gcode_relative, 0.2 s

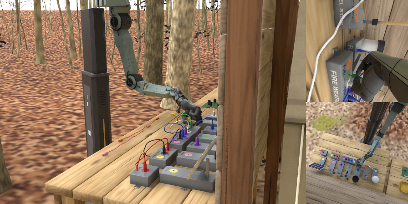R 228 -626 74, -57 -62 -53, 73 -68 1, 1, tips 22 40 129, 25 67 131, 8 54 76, -14 52 67. Base. Camera -799 -2104 625, 46 86 -23, 88 -47 -2

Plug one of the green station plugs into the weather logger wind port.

G91 G1 X0.4 Y0.0 Z-3.2 A0.0 B0.0 C0.0 S0.6
